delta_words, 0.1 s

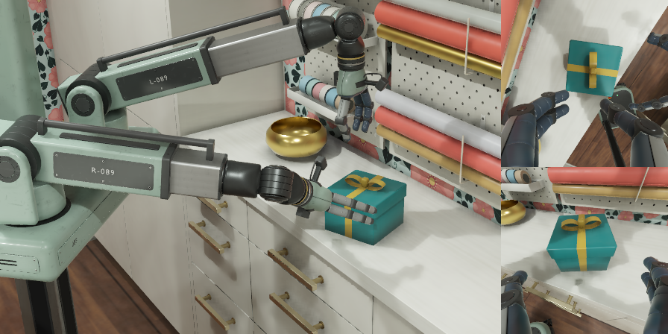R 145 833 1590, 53 55 65, 78 0 -63, 126, tips 0 -89 137, 12 88 138, -12 88 138. L 198 717 1725, 4 100 0, -57 2 -82, 44, tips 0 31 145, 12 -30 146, -12 -30 146. Camera 943, -2 42 91, 100 5 0

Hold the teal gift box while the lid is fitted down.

done
